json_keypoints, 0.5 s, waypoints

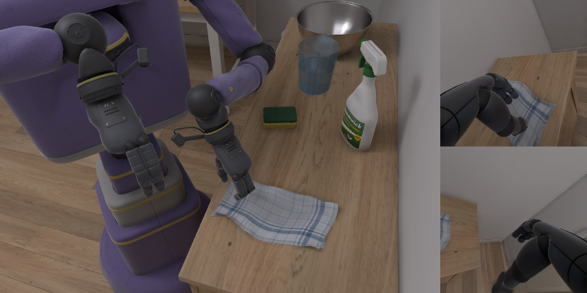R 504 0 1093, 0 0 -100, 100 0 0, 83, tips 17 -11 104, 26 92 107, 7 92 107. L 452 169 878, -9 1 -100, -97 -24 9, 39, tips 17 -13 106, 26 -68 106, 7 -68 106. Camera 913 -23 1492, -67 25 -70, 44 89 -9
{"right": {"points": [503.8, -0.4, 1213.2, 452.5, -0.4, 1093.2, 555.1, -0.5, 1093.3], "thumb": [16.7, -10.8, 104.2], "index": [26.3, 91.8, 106.6], "middle": [7.2, 91.8, 106.6]}, "left": {"points": [463.8, 168.0, 997.8, 424.0, 162.3, 881.0, 481.0, 176.3, 875.8], "thumb": [16.8, -13.4, 105.5], "index": [26.3, -67.8, 106.4], "middle": [7.2, -67.8, 106.4]}}

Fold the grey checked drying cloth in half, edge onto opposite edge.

{"right": {"points": [503.8, -0.5, 1213.2, 452.6, -0.5, 1093.2, 555.2, -0.6, 1093.2]}, "left": {"points": [438.6, 152.0, 988.8, 406.9, 134.2, 870.7, 456.4, 166.6, 867.3], "thumb": [16.9, -13.0, 105.5], "index": [26.3, -67.7, 106.9], "middle": [7.2, -67.7, 106.9]}}
